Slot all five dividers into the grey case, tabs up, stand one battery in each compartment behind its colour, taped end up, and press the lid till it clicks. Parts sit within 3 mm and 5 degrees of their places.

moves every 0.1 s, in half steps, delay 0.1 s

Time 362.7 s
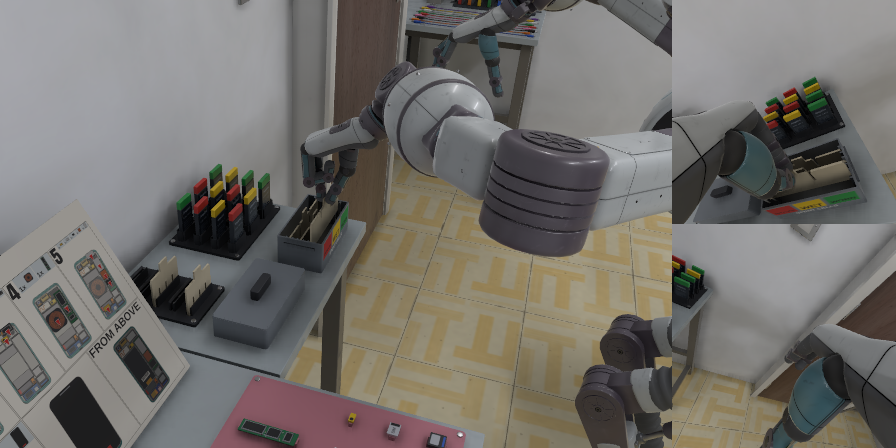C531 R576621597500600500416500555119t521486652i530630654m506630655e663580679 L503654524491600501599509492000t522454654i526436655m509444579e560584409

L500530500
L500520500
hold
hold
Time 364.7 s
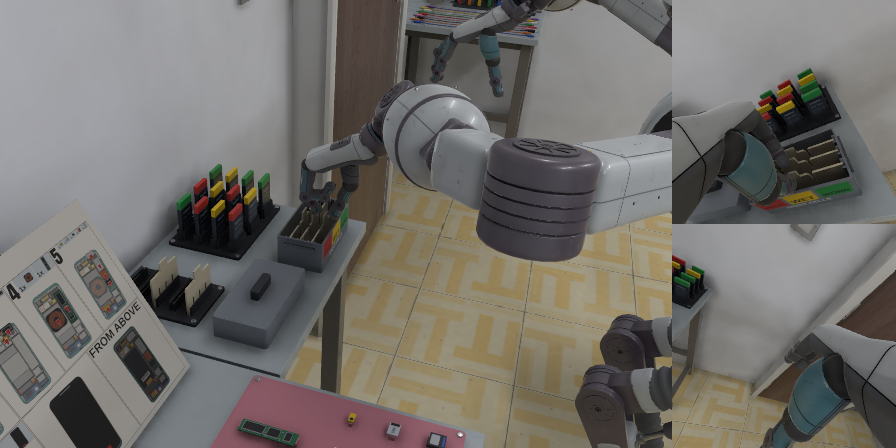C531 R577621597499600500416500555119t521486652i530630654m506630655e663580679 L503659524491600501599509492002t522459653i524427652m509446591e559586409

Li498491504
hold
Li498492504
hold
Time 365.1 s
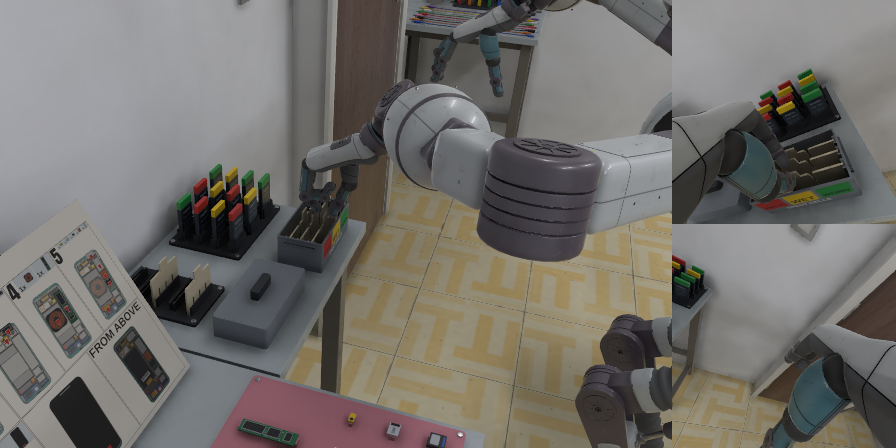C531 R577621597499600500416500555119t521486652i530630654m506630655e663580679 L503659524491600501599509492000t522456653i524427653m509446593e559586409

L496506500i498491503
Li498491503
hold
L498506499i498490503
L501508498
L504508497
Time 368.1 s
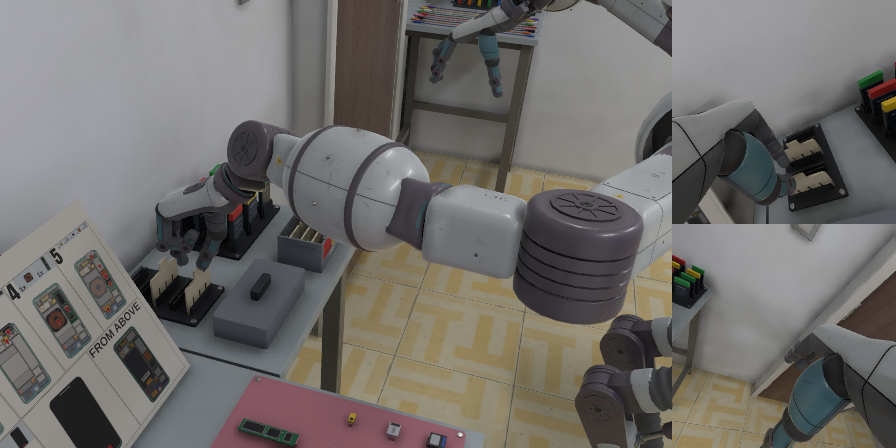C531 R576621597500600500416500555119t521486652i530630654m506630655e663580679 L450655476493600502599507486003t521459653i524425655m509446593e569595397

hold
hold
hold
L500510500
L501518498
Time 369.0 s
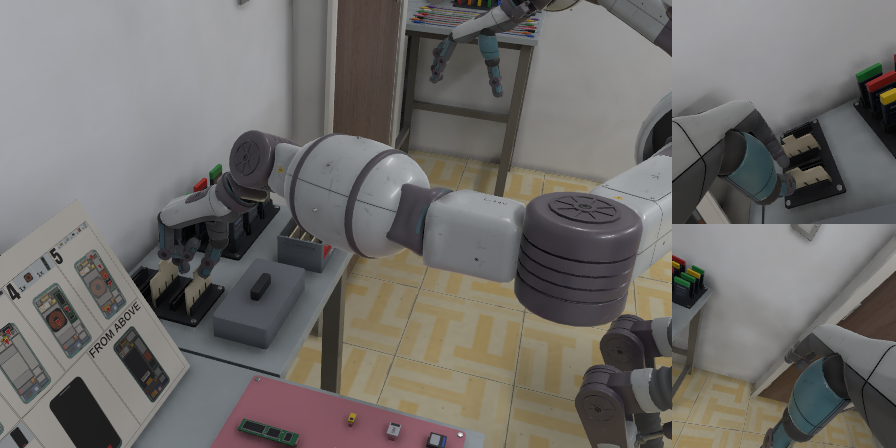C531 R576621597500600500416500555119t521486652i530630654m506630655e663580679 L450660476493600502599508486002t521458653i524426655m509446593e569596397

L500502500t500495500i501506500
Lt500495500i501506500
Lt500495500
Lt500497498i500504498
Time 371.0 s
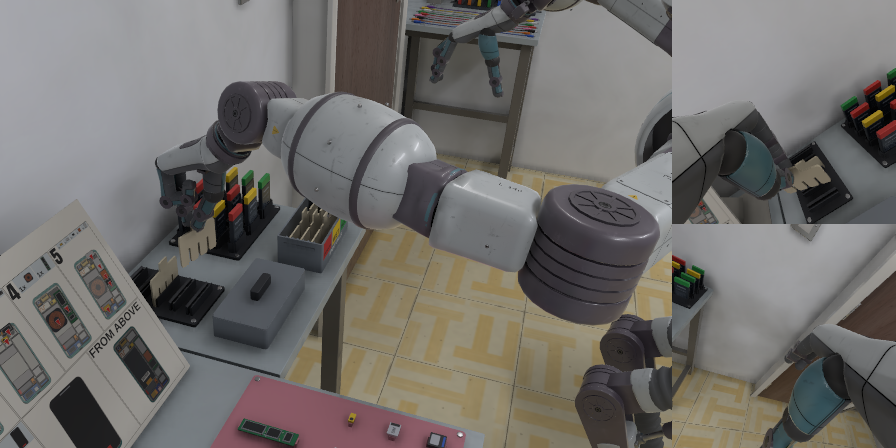C531 R576621597500600500416500555119t521486652i530630654m506630655e663580679 L452635479492600503590508457000t521451653i525433655m509444578e571594396

L539496541501538498500e502510496
L541500542501536498500
L543504543501536498500
L544502544501538498500
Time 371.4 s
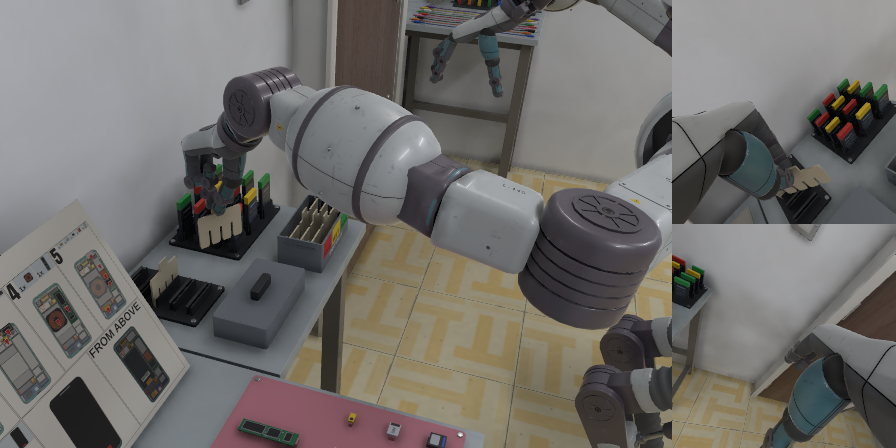C531 R576621597500600500416500555119t521486652i530630654m506630655e663580679 L461634487494600505575508435000t521451653i525433655m509444578e571595395

L544502544501538498500
L542502545501538498500
L542502545501538498500
L542502545501536498500
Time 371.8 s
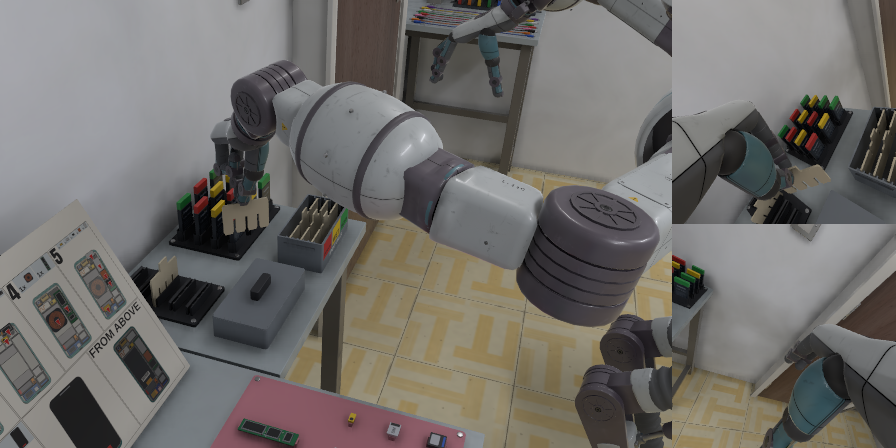C531 R576621597500600500416500555119t521486652i530630654m506630655e663580679 L470634496495600507554508416000t521451653i525433655m509444578e570594397

L543502543501536498500
L544502546501538498500
L544502546501538498500
L542502545501538498500
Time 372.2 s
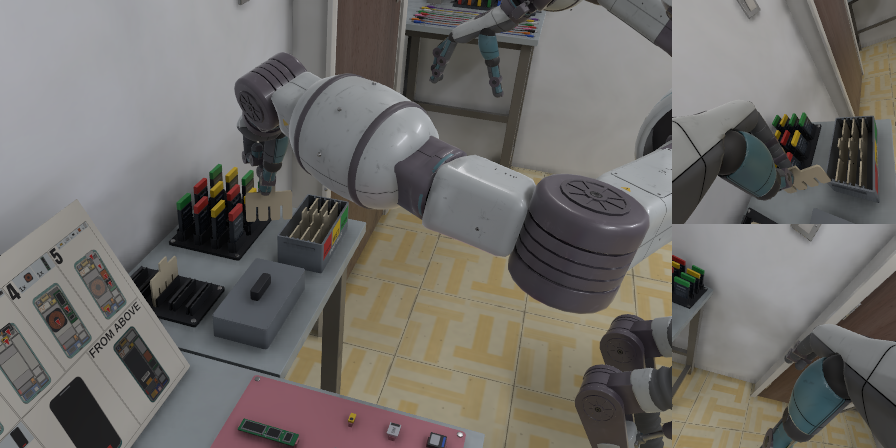C531 R576621597500600500416500555119t521486652i530630654m506630655e663580679 L479634506497600508530508405000t521451653i525433655m509444578e567591400

L542502545501536498500
L543502543499536497500
L543504543498536499500e476490528
L539512541500534500500
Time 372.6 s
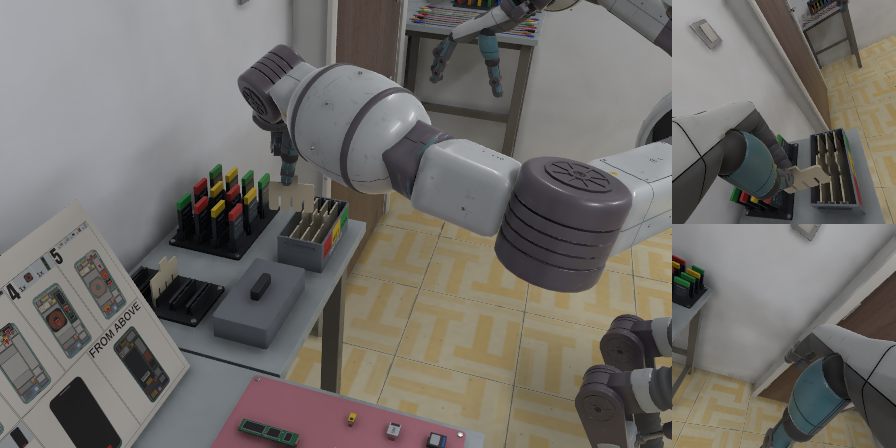C531 R576621597500600500416500555119t521486652i530630654m506630655e663580679 L488634515499600508504508400000t521451653i525433655m509444578e563588404

L532526533501528498500
L519532519501518498500
L507532508
L502522501
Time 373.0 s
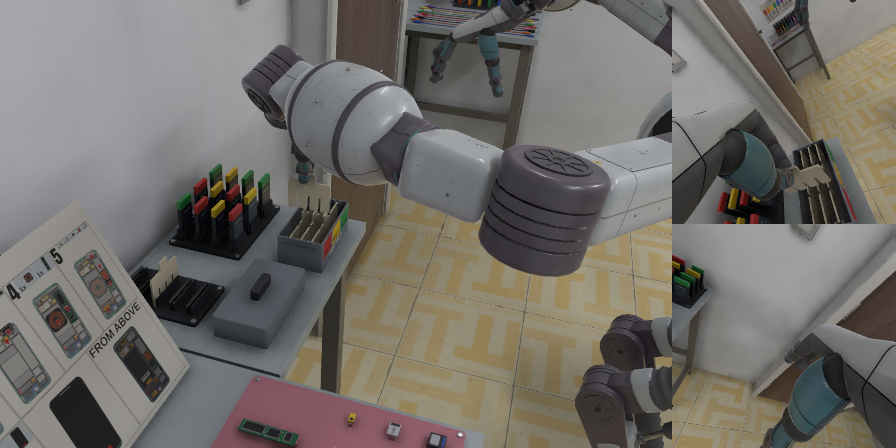C531 R576621597500600500416500555119t521486652i530630654m506630655e663580679 L494639521501600508487508401000t521451653i525433655m509444578e561588407

hold
hold
hold
L501514498503498499500
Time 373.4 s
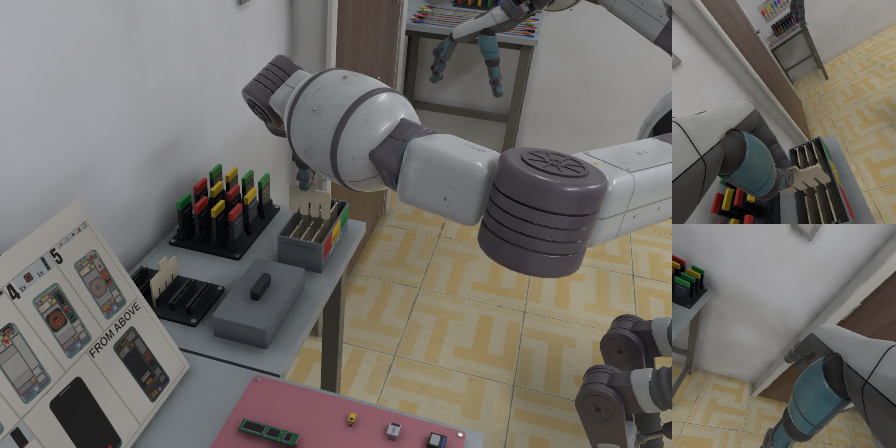C531 R576621597500600500416500555119t521486652i530630654m506630655e663580679 L494641521501600508487508401000t521451653i525433655m509444578e561588407

L502526496504496497500
L502532496
L501528498
L500532500502500501500
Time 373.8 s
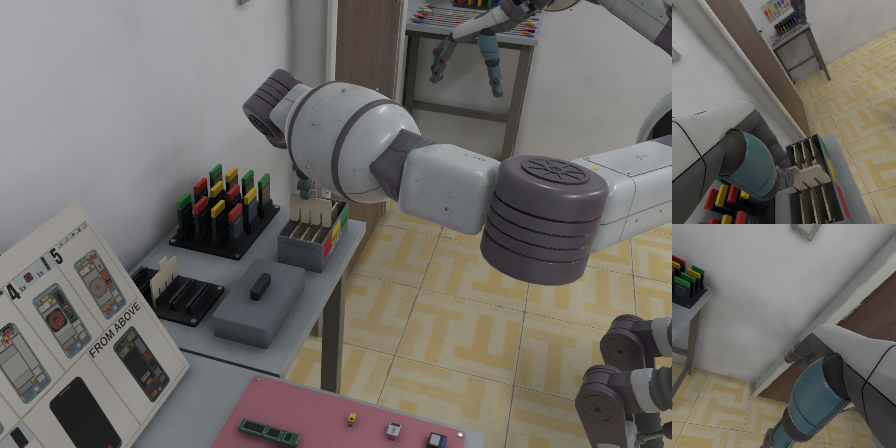C531 R576621597500600500416500555119t521486652i530630654m506630655e663580679 L494647520502599510489510401000t521451653i525433655m509444578e561590406

L499536502
L500544500
L500544500
L500536500
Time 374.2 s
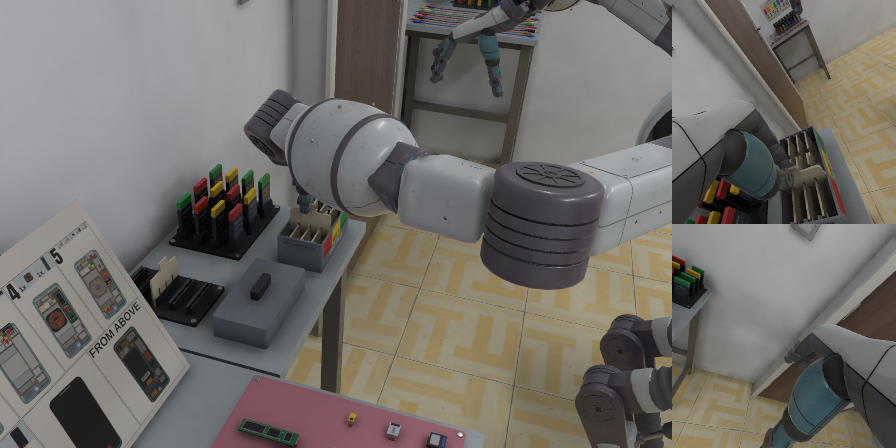C531 R576621597500600500416500555119t521486652i530630654m506630655e663580679 L494655520502599511489511401000t521451653i525433655m509444578e561592406

L500524500
L500512500
hold
hold
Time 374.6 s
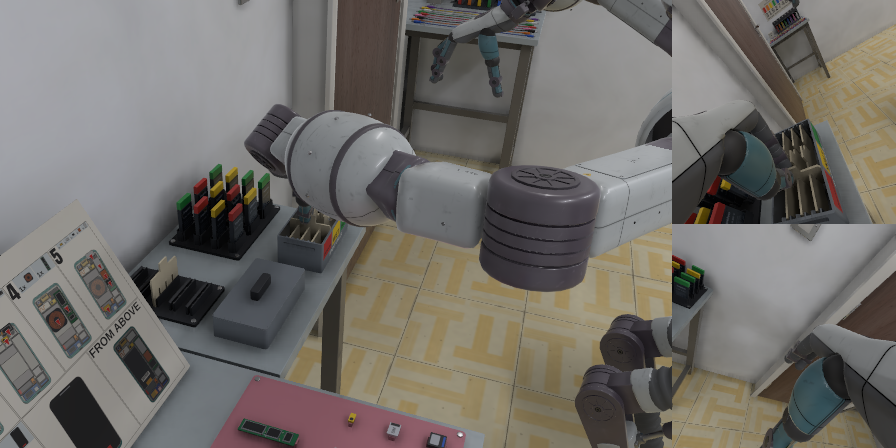C531 R576621597500600500416500555119t521486652i530630654m506630655e663580679 L494659520502599511489511401000t521451653i525433655m509444578e561593406

hold
Lt501496499i501504499
Lt499500500i500501500
Lt500501500i500499500
hold
Lt501501500i500499500
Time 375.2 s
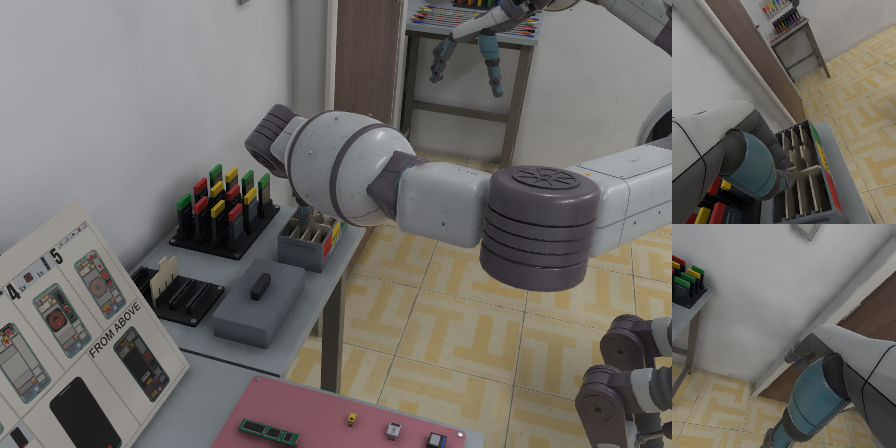C531 R576621597500600500416500555119t521486652i530630654m506630655e663580679 L494659520502599511489511401000t521453653i525432655m509444578e561593406

Li500499500
Lt500502500i499498500
Li500498500
Li500498500m500500502
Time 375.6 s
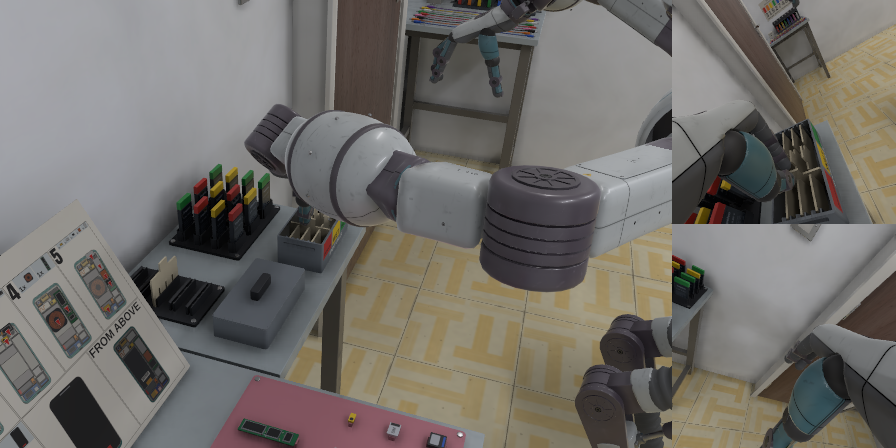C531 R576621597500600500416500555119t521486652i530630654m506630655e663580679 L494659520502599511489511401000t521455653i524430655m509444578e561593406

Li500498500m500504505
Lt500501500m500501506
L499500497m500501509
L500498496
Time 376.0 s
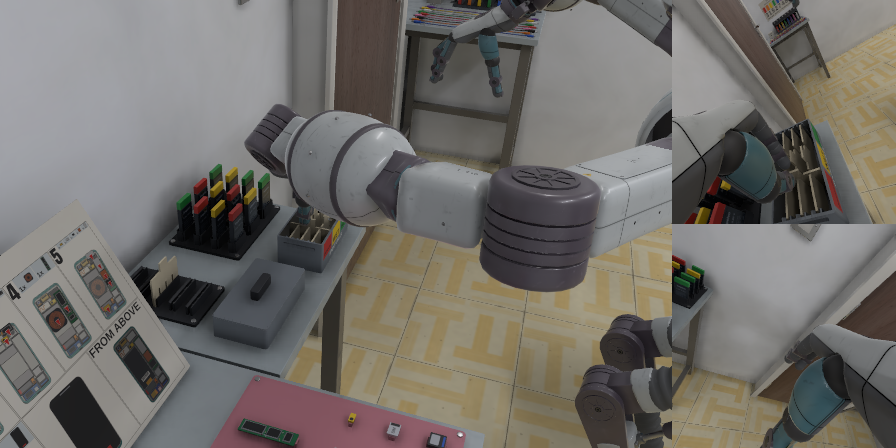C531 R576621597500600500416500555119t521486652i530630654m506630655e663580679 L494659520502599511489511401000t521456653i524428655m509446586e561593406

L500498496m500500507
L499494497
L498482499
L500470500500496500500
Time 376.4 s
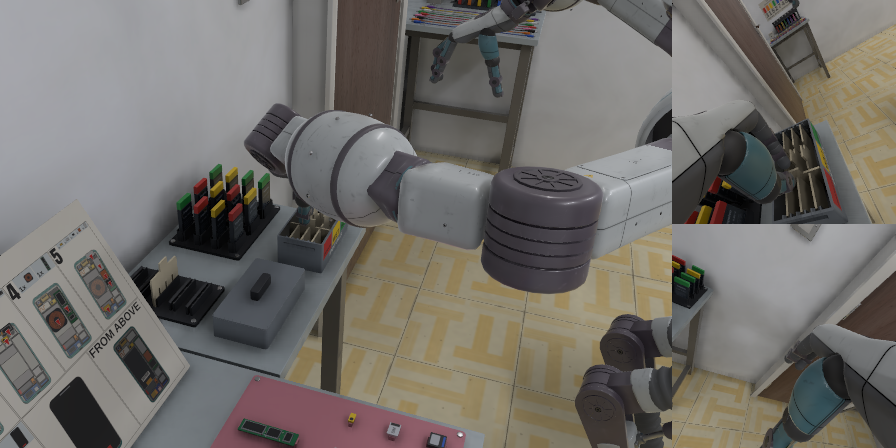C531 R576621597500600500416500555119t521486652i530630654m506630655e663580679 L494658519502599511489511401000t521456653i524428655m509446592e561593406

L500462500500488500500
L494462494500480500500t500503500i499497500
L482464488500470500500
L467474478498466499500
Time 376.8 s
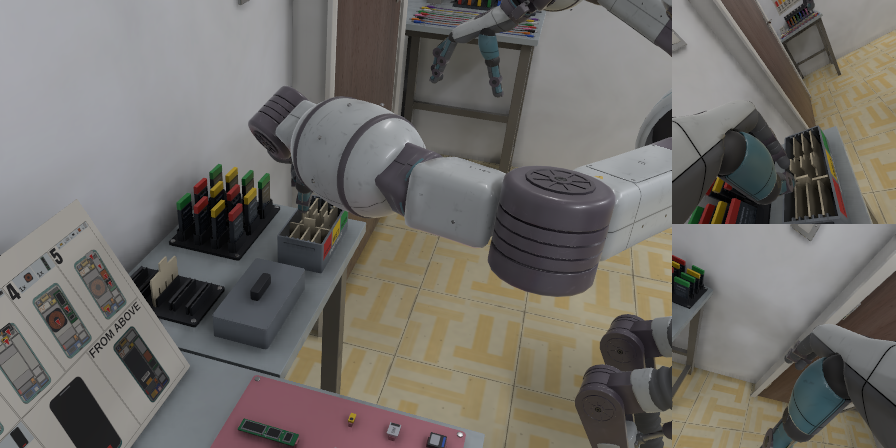C531 R576621597500600500416500555119t521486652i530630654m506630655e663580679 L493650519501599511499511401001t521457653i524427655m509446592e563592404

L455488469498464499500i500499500
L448498466500462500500
L446502465500462500500
L446500465500462500500
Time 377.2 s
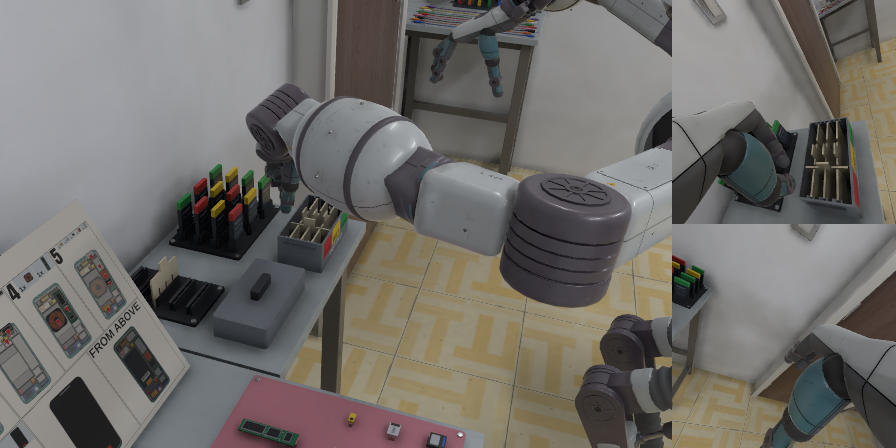C531 R576621597500600500416500555119t521486652i530630654m506630655e663580679 L483647513499599510526510404003t521459653i524425655m509446592e566593401

L446500465499462502500
L446500465499462502500
L446500465497462501500
L446502465497462501500e501504498
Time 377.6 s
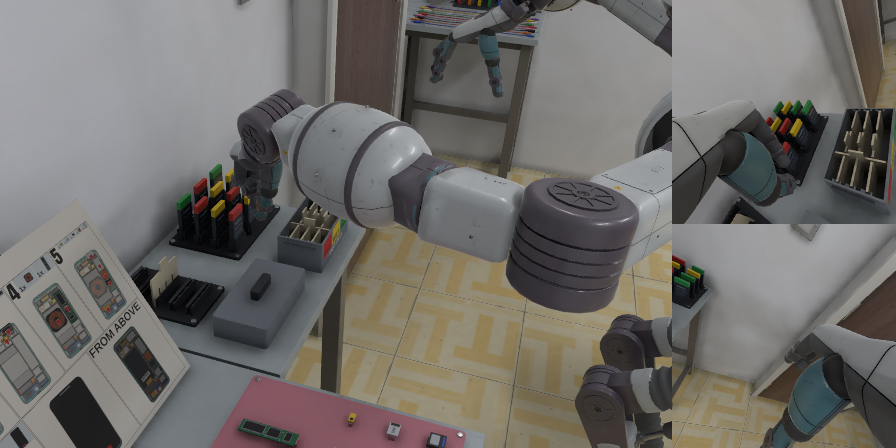C531 R576621597500600500416500555119t521486652i530630654m506630655e663580679 L471647504497600509554509416003t521459653i524425655m509446592e567593399

L445500464499462502500
L445502464499462502500
L446500465499462502500
L446500465497462501500
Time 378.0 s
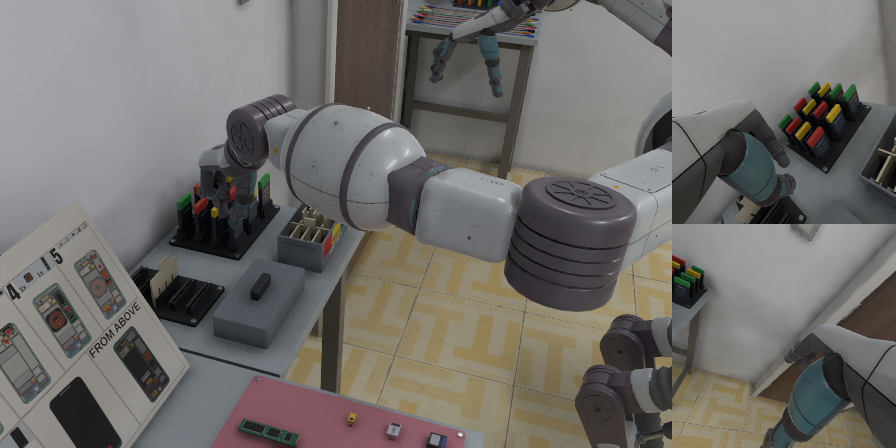C531 R576621597500600500416500555119t521486652i530630654m506630655e663580679 L460647498495600508573509432003t521459653i524425655m509446592e567593400

L446500465497462501500
L445500466497462501500
L446502465497462501500
L446502465497462501500
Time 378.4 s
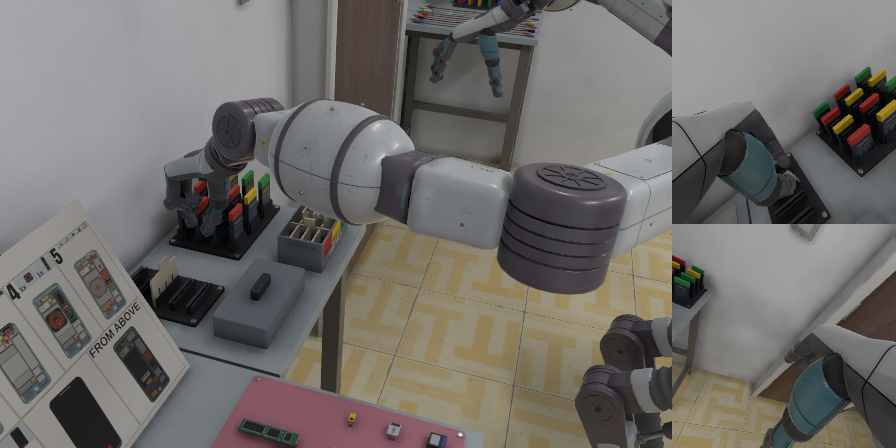C531 R576621597500600500416500555119t521486652i530630654m506630655e663580679 L448647489494600505590508457003t521459653i524425655m509446592e564589403

L446502465497462501500
L449510468497464501500
L454524471497468501500
L467536480497478501500
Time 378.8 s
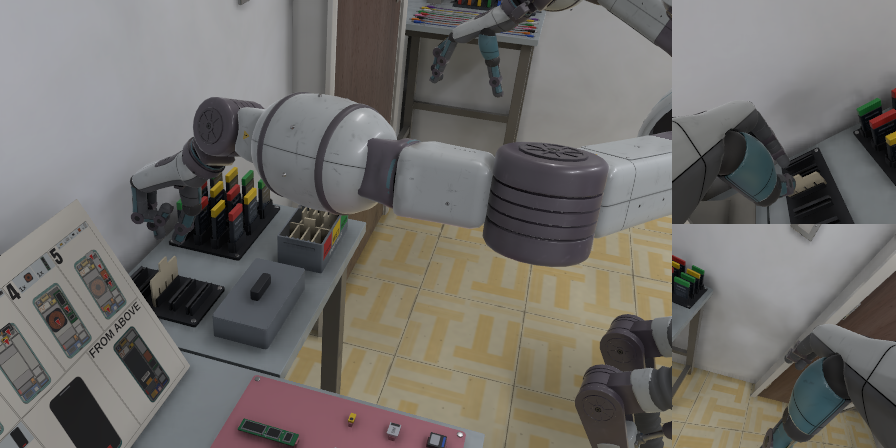C531 R576621597500600500416500555119t521486652i530630654m506630655e663580679 L437649482494600503598507481003t521459653i524425655m509446592e560585409

L485542490
L496530498499498502500
L500516500
hold
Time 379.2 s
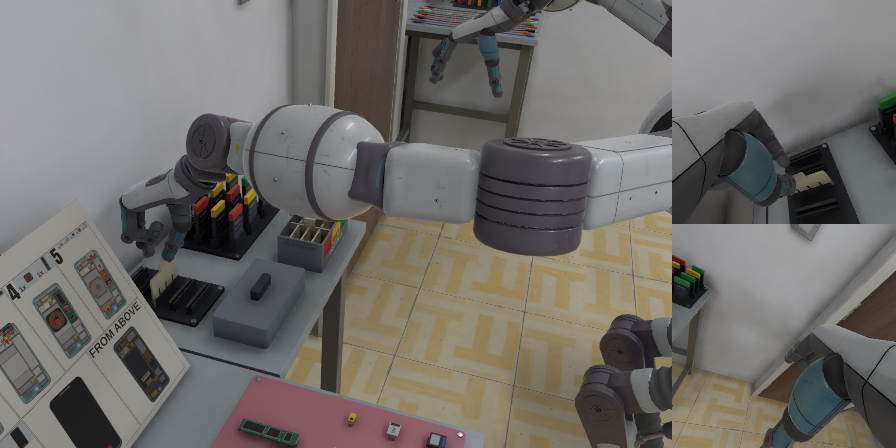C531 R576621597500600500416500555119t521486652i530630654m506630655e663580679 L435656481493600502599507486003t521459653i524425655m509446592e558585411

hold
hold
L500508500
L501518498e499512497
L501522498
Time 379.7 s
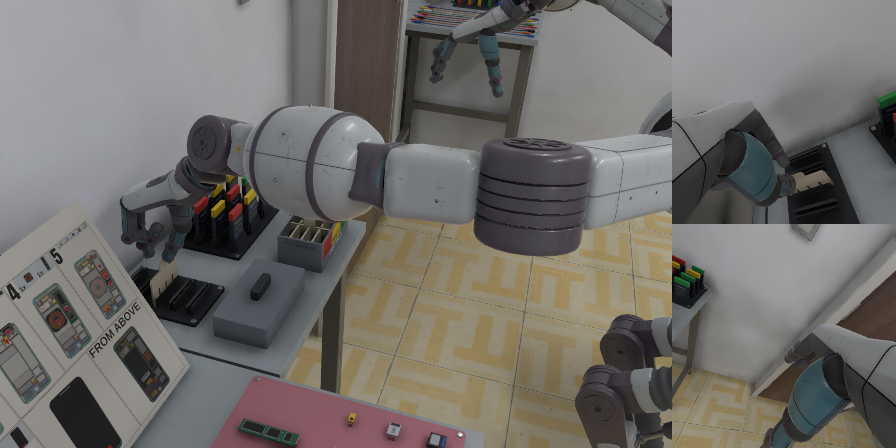C531 R576621597500600500416500555119t521486652i530630654m506630655e663580679 L435657481493600502599507486003t521459653i524425655m509446592e558586411

L500520500t500499500i500502500
L499512502t500496500i500505500
hold
L500502500t500496500i501506500
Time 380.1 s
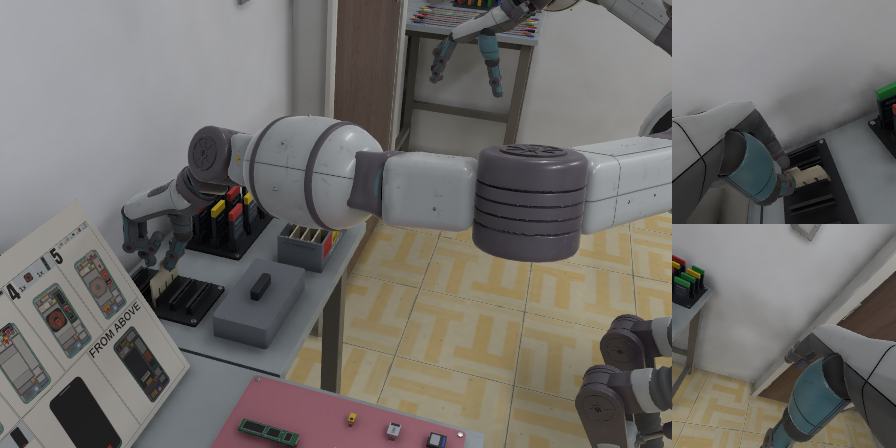C531 R576621597500600500416500555119t521486652i530630654m506630655e663580679 L435660481493600502599507485001t521457653i524427655m509446592e558587411

Lt500497500i501506500
Lt500497500i501505500
Lt500496500
Lt500498499i500504498
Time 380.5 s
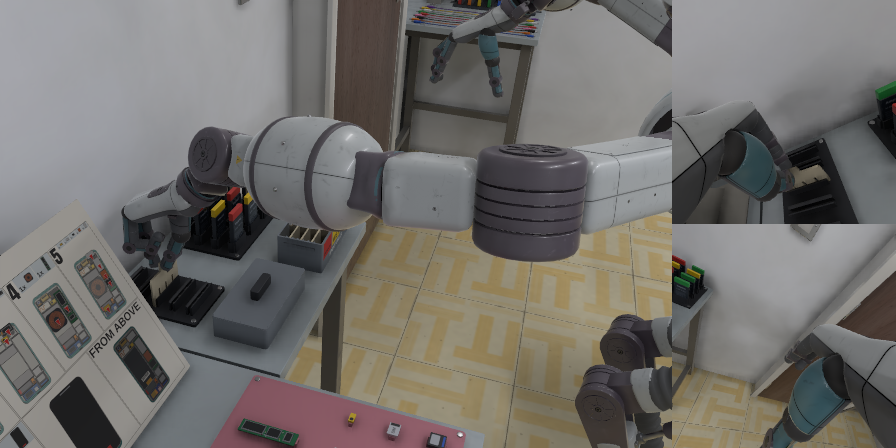C531 R576621597500600500416500555119t521486652i530630654m506630655e663580679 L435660481493600502599507486000t521454653i525433656m509446592e558587411

Lt501495498i501507497m500500498
Lt501492497i502510496m500501496
hold
Lm500500496
